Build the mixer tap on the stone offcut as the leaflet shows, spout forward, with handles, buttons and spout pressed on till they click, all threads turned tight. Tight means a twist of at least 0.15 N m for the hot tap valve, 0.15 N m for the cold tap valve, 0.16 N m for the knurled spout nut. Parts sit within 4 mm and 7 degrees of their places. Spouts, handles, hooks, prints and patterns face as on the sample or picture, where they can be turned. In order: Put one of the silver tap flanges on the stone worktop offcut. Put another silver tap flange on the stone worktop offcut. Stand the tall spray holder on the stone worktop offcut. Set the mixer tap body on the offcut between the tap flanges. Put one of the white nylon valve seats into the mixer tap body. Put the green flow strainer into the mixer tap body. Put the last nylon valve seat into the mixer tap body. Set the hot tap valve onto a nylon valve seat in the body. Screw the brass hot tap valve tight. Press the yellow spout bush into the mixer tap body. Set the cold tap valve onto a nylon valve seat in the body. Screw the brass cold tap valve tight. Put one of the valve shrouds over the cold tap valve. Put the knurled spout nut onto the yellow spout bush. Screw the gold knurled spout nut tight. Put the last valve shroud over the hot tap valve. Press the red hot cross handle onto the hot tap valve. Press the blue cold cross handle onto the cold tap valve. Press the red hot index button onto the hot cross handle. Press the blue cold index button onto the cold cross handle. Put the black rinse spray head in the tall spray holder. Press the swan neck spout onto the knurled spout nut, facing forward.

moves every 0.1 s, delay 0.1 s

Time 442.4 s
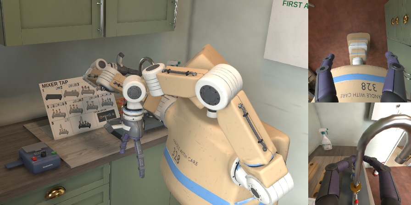C521 R487630702583523552554493416013t500485644i500515646e460614616 L490640492500600500455500589126t500575646i500426647e544566459

R503504498
R503503498
R503504498e498503497
R503504498500500501500e497501496
R503502498e499502499
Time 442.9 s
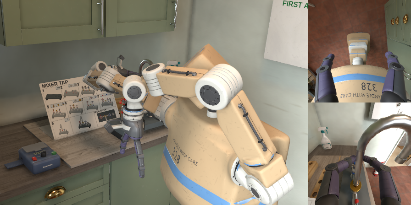C521 R487633702583523552554493416013t500485644i500515646e459615615 L490640492500600500455500589126t500575646i500426647e544566459

R503501498i500463476e501505503
R503501499499500500500
R503502499
hold
hold
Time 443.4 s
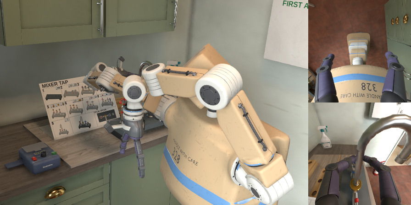C521 R487636701582524551554493416013t500485644i500515646e459615615 L490640492500600500455500589126t500575646i500426647e544566459

hold
R504498497 B500499500
R506498496 B501497500
R508498494 B503494500
R510498492 B504491500
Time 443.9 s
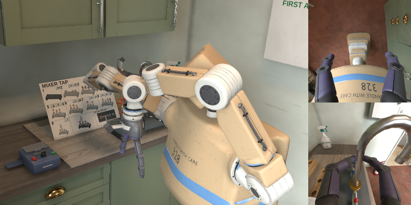C521 R488636701582524551554493416013t500485644i500515646e459613615 L490640492500600500455500589126t500575646i500426647e544566460

R511499491 B505489500
R511498490 B505488500
R511498490 B505489500
R511497492 B504490500
R509497494 B503493500
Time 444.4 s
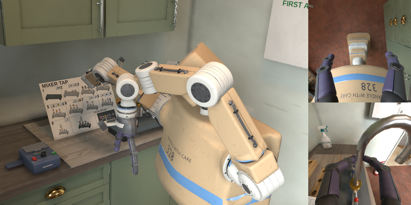C521 R487636701582524552554493416013t500485644i500515646e455604616 L485640496500600500455500589126t500575646i500426647e539566464

R505498496
R503498497
hold
hold
hold
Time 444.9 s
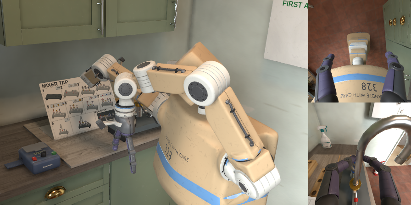C521 R488635701582524552554493416013t500485644i500515646e455602617 L484640497500600500455500589126t500575646i500426647e538566465

hold
R502500500
R502501500
R502502500
R502502500
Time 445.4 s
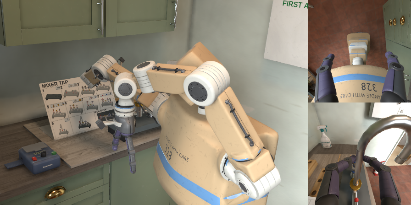C521 R487636701582524551554493416013t500485644i500515646e455603618 L483640497500600500455500589126t500575646i500426647e538566465

R502502500
hold
R502498499
hold
Rt500520491i500463475
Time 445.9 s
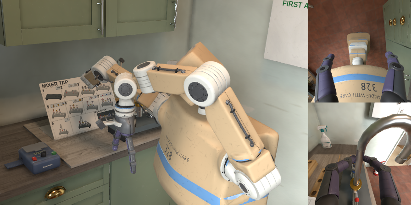C521 R487637701582523551554493416013t500485644i500515646e454604618 L483640497500600500455500589126t500575646i500426647e538566465

hold
hold
hold
R503501499t500532481i500454461
R503503499t500534479i500452458
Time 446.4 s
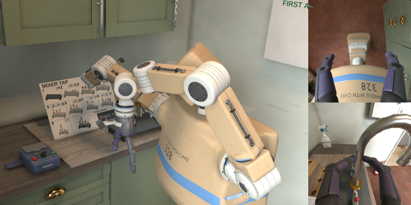C521 R487637701582524551554493416013t500484645i500514645e454603618 L483640497500600500455500589126t500575646i500426647e538566465

R503504499t500536478i500451457
R502506499
R502508500
R502509500
Rt500537476i500451461
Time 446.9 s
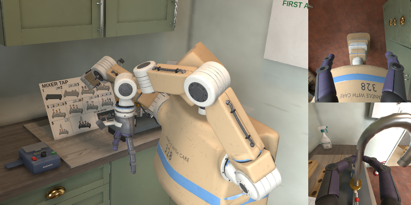C521 R487637701582522552554494416012t500484645i500513644e454604618 L483640497500600500455500589126t500575646i500426647e537566465

R502509501
hold
hold
R502510500
R502512500
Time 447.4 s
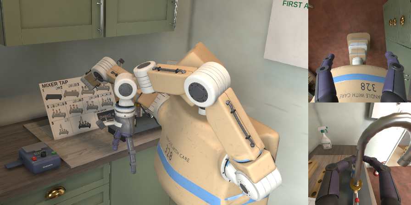C521 R487637701583522552554494416012t500485644i500514645e454605618 L484640497500600500455500589126t500575646i500426647e537567466

hold
hold
R503507500
R503503500
R503500500
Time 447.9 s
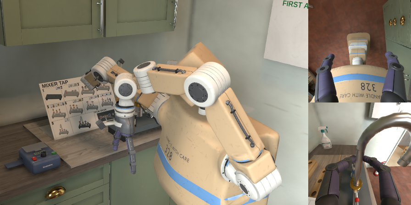C521 R487637701582522552554494416012t500485644i500514645e454605618 L483640497500600500455500589126t500575646i500426647e537567466

R503497500t500529484i500459473
Rt500510496i500484494
R503497499t500499500i500501500
Rt500497500i500502500
Rt500495500i500504500
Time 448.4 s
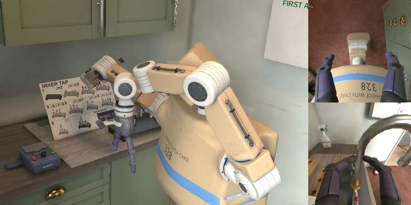C521 R487637701582524551554493416016t500483645i500516646e454603618 L483640497500600500455500589126t500575646i500426647e538566465

Rt500488500i500511500
Rt500490501i500512501
Rt500494501i500508501
hold
R499498497
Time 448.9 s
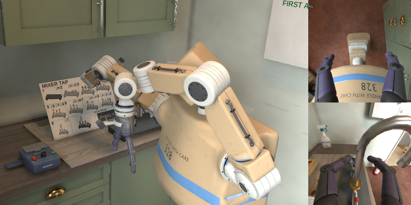C521 R487637701582524551554492416039t500472646i500528646e454603618 L483640497500600500455500589126t500575646i500426647e538566465

R496497495
R490495492
R486494489t500494500i500506500
R489494490t500490500i500510500
R494496493
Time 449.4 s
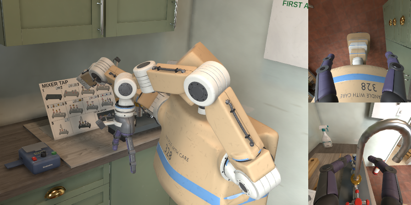C521 R482635698582523552554493416045t500469646i500531647e452605615 L483640497500600500455500589126t500575646i500426647e538566465

R498498497t500495500
hold
hold
hold
R498494495499500503500
R493489491498500505500
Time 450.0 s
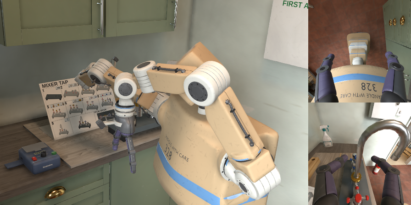C521 R480635697582524551554492416059t500462646i500538647e451606613 L483640497500600500455500589126t500575646i500426647e538566465

R485481483495500509500e497489485
R478474477492500513500e497487481
R474470474491500515500e497490483
R475472475491500514500e497498491
R482479481493500511500e497503497
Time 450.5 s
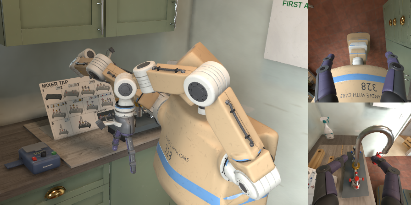C521 R470625688576544548556494417059t500462646i500538647e451599606 L483640497500600500455500589126t500575646i500426647e538566465

R489487489496500507500e498504499
R498494495498501503500
hold
R503499499
hold
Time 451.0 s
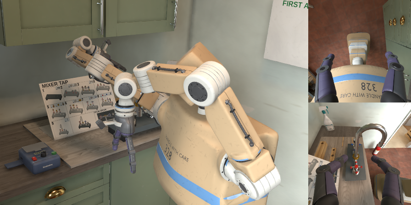C521 R463619682571556544556494418059t500462646i500538647e450598604 L483640497500600500455500589126t500575646i500426647e538566465

hold
hold
hold
hold
hold
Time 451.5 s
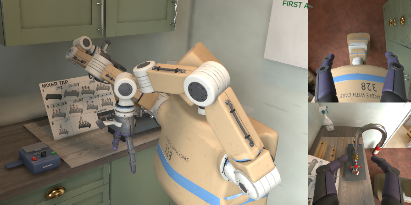C521 R463619682571555544556494417059t500462646i500538647e450599604 L483640497500600500455500589126t500575646i500426647e538566465

hold
hold
hold
hold
hold
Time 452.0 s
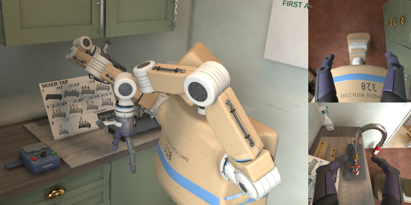C521 R463619682571555544556494417059t500462646i500538647e450599604 L483640497500600500455500589126t500575646i500426647e538566465

done
